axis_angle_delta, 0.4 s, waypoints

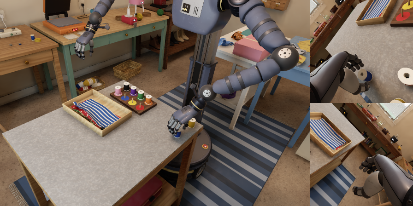R 479 -440 952, 8 3 -100, 95 28 9, 52, tips 15 13 124, 21 80 125, 3 80 126, -13 80 122, -27 83 109. L 442 253 827, 0 0 -100, -88 47 0, 47, tips 15 -16 124, 21 -77 125, 4 -78 126, -13 -78 122, -28 -80 109. Base. Camera 1101 669 1525, -61 -53 -59, -69 72 7

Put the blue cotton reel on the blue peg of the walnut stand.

right position: 0.0 0.0 0.0; gripper: 5.2; thumb: 0.0 0.0 0.0; index: 0.0 0.0 0.0; middle: 0.0 0.0 0.0; ring: 0.0 0.0 0.0; little: 0.0 0.0 0.0
left position: 0.0 0.0 -0.6; gripper: 4.5; thumb: 0.0 -0.2 0.0; index: 0.0 0.1 0.0; middle: 0.0 0.3 0.0; ring: 0.0 0.2 0.0; little: 0.0 0.2 0.0
base: 0.0 0.0 0.0
